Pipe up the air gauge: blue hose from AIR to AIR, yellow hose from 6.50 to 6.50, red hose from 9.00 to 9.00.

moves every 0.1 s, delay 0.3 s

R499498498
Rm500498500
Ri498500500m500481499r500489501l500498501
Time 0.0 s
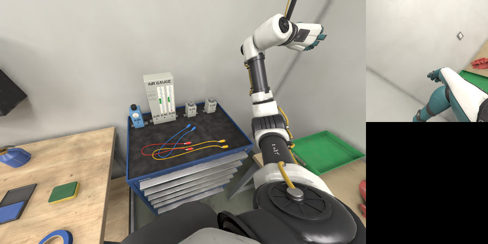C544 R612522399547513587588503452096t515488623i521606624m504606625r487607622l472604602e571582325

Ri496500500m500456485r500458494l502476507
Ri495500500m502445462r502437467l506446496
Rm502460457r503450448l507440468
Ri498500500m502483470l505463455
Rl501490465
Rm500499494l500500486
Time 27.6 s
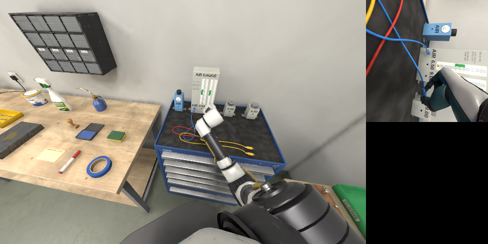C544 R544627398562563547442496581004t515533624i516557625m507545563r490543557l478542551e554629290

R444495511500477500500t501514496i502486495
R445499511500479500500t501515495i502485494
R447502510499480499500t502515495
R452504509499481499500
R457506508500483500500
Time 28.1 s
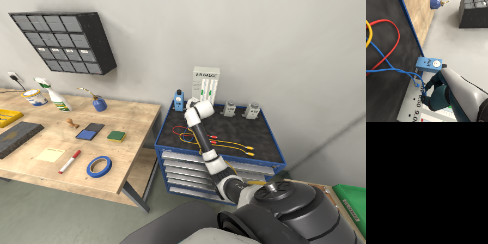C544 R516621405540563566415499553003t515534624i516557625m506545563r490543556l478542551e537628297

R465507507500487500500
R473506506500490500500
R483506506500493500500t501513496i502488495r499501500
R491505506500496501500t501508498i501492498
R498503504t501506498i501494498
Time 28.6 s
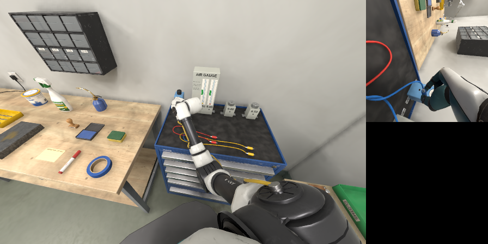C544 R491624411519564575403500525003t515534624i516557625m506545563r490543556l478542551e524624301

Rm500499501r500500501l501500501
R500498499
hold
hold
hold
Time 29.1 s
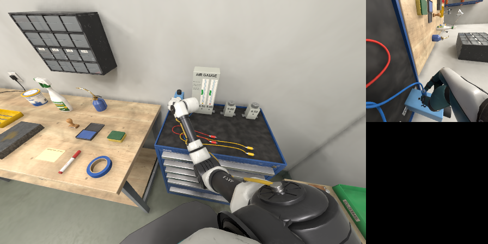C544 R487627413514564575402500518003t514533624i516557625m506545563r490543556l478542551e522622303

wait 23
R499500499t501511497i501490497
R499503501t501513496i502488496
R500507503499500500500m500501499r500500499
R501509505l500500499
R501509506499500500500
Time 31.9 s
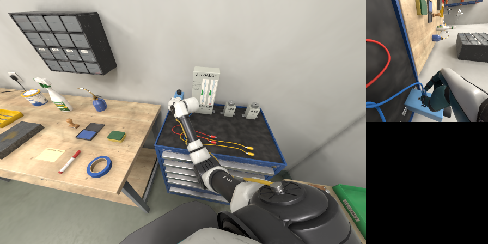C544 R487627414514564576402500518003t514533624i516557625m506544564r490543557l478542552e522622303

R501507507
R501504507
R501502506
R501500505
R501498504
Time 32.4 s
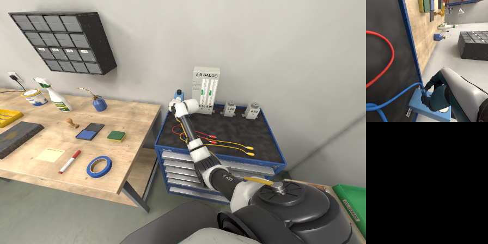C544 R487632417514565574402500518003t514533624i516557625m506545563r490543556l478542551e522621305

R500498504
R500498503
R500498503
R500498502
R500498502
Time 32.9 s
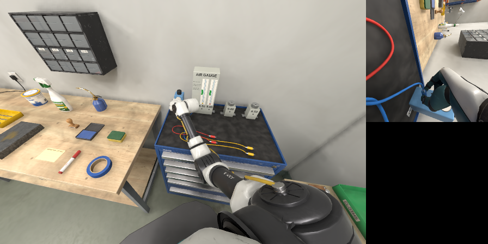C544 R488633420514565574402500518003t514533624i516557625m506545563r490543556l478542551e523619307

R500498502
R500498502t503514496i502487495
R501498502
Rt503517495i503484494
Rt502520493i503482493
